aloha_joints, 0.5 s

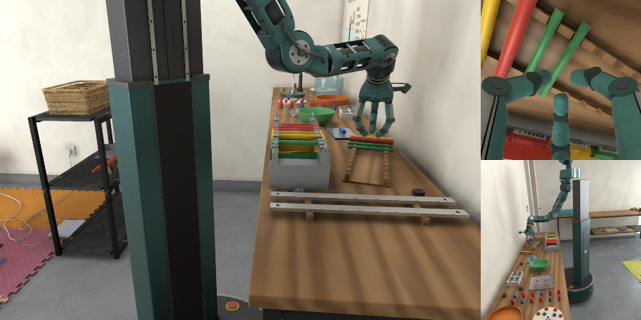R joints -68 27 69 32 -67 129, 213 493 79, -2 4 -100, 42 -91 -5, 25, tips 0 -21 153, 18 10 152, -18 10 152. Torso joints 767. Base. Camera 679 -504 355, -67 66 -33, 70 71 -1
[-1.192, 0.472, 1.207, 0.559, -1.174, 2.246, 0.17, 0.000, -0.021, 0.153, 0.018, 0.010, 0.152, -0.018, 0.010, 0.152, 0.767, 0.000, 0.000, 0.000]

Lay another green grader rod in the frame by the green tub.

[-1.154, 0.440, 1.064, 0.718, -1.006, 2.054, 0.17, 0.000, -0.021, 0.153, 0.018, 0.011, 0.152, -0.018, 0.010, 0.153, 0.767, 0.000, 0.000, 0.000]
